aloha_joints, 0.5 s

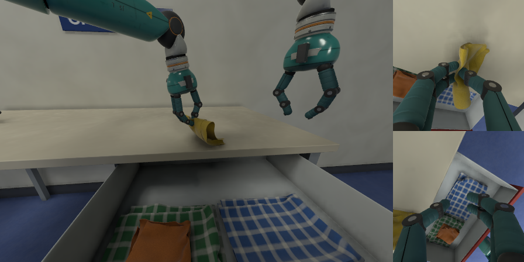R joints 121 80 -98 109 -78 82 20, 477 -285 925, -2 -9 -100, -85 -52 7, 29, tips 0 -24 145, 12 22 146, -12 22 146. L joints 112 33 -83 70 -84 69 -1, 601 -33 875, 12 -21 -97, 47 -85 24, 0, tips 0 8 147, 12 -7 148, -12 -6 148. Torso joints 415. Base. Head -6 20. Camera 193 -9 986, 93 -9 -34, -10 -99 0
[1.953, 0.583, -1.442, 1.215, -1.470, 1.209, -0.023, 0.00, 0.000, 0.008, 0.147, 0.012, -0.007, 0.148, -0.012, -0.006, 0.148, 2.116, 1.404, -1.706, 1.907, -1.364, 1.429, 0.350, 0.23, 0.000, -0.024, 0.145, 0.012, 0.022, 0.146, -0.012, 0.022, 0.146, 0.415, 0.000, 0.000, 0.000, -0.101, 0.351]

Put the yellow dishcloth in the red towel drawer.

[1.954, 0.706, -1.492, 1.495, -1.639, 1.014, 0.376, 0.00, 0.000, -0.006, 0.140, 0.012, 0.004, 0.144, -0.012, 0.004, 0.143, 2.114, 1.403, -1.707, 1.906, -1.365, 1.427, 0.350, 0.23, 0.000, -0.024, 0.146, 0.012, 0.022, 0.146, -0.012, 0.023, 0.147, 0.416, 0.000, 0.000, 0.000, -0.102, 0.352]
